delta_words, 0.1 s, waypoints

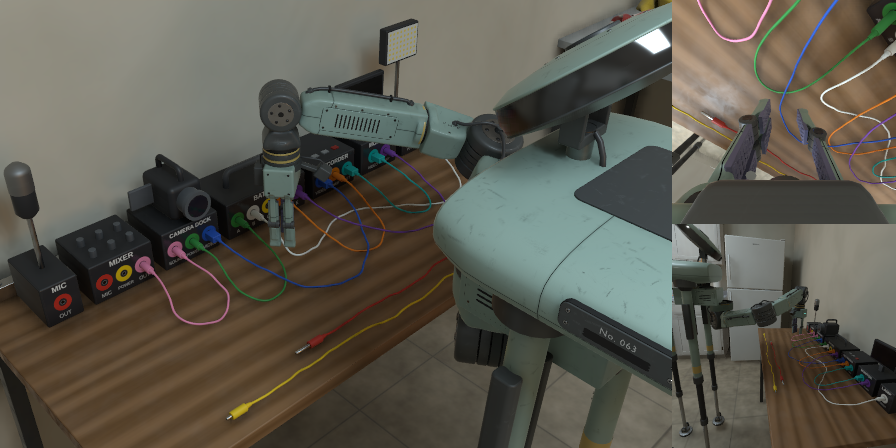R -91 779 1153, 0 100 0, 10 0 100, 34. Base. Camera 905, 0 55 83, 100 0 0

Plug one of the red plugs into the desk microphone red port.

R left 1 tipaway 0 B499518500
